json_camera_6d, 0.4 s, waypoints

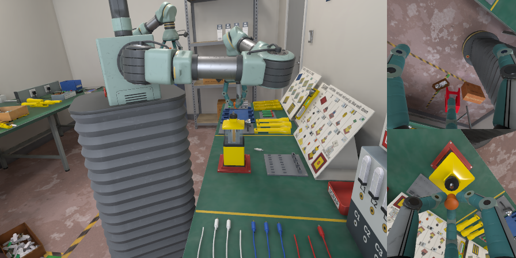R 171 -103 935, 8 93 37, -7 -36 93, 20, tips 0 -18 146, 15 9 147, -16 9 146. L -117 -411 1340, 8 93 37, 75 18 -63, 142, tips 0 82 147, 71 -41 147, -71 -41 147. Base. Camera 532, -8 -93 -37
{"right": {"position": [0.171, -0.103, 0.935], "rotation": [-0.994, 0.100, -0.035, -0.069, -0.362, 0.930], "gripper": 0.020, "thumb": [0.000, -0.018, 0.146], "index": [0.015, 0.009, 0.147], "middle": [-0.016, 0.009, 0.146]}, "left": {"position": [-0.117, -0.411, 1.340], "rotation": [0.651, -0.329, 0.684, 0.754, 0.181, -0.631], "gripper": 0.142, "thumb": [0.000, 0.082, 0.147], "index": [0.071, -0.041, 0.147], "middle": [-0.071, -0.041, 0.147]}, "base": [0.000, 0.000, 0.000]}

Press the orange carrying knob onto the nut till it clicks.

{"right": {"position": [0.171, -0.098, 0.937], "rotation": [-0.994, 0.103, -0.034, -0.070, -0.365, 0.929], "gripper": 0.005, "thumb": [0.000, -0.009, 0.143], "index": [0.005, 0.003, 0.142], "middle": [-0.007, 0.004, 0.141]}, "left": {"position": [-0.117, -0.411, 1.340], "rotation": [0.651, -0.330, 0.683, 0.754, 0.181, -0.631], "gripper": 0.142, "thumb": [0.000, 0.082, 0.147], "index": [0.071, -0.041, 0.147], "middle": [-0.071, -0.041, 0.147]}, "base": [0.000, 0.000, 0.000]}
